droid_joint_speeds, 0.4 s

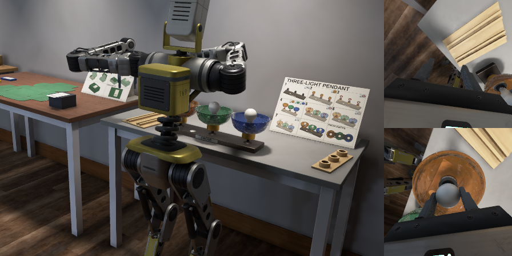R joints 104 -21 -101 72 -72 79 137, 331 188 160, -1 1 -100, 73 69 0, 53. L joints 100 109 -87 121 94 -103 -131, 250 469 197, 0 0 -100, 60 -80 0, 66. Torso joints 402. Base. Camera -1179 -831 599, 81 51 -30, 54 -84 5

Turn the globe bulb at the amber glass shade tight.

[0.06, -0.01, -0.06, 0.01, 0.07, -0.06, 0.86, 0.55, 0.00, 0.00, 0.00, 0.00, 0.00, 0.00, 0.00, 0.40, 0.000, 0.000, 0.000, 0.000]
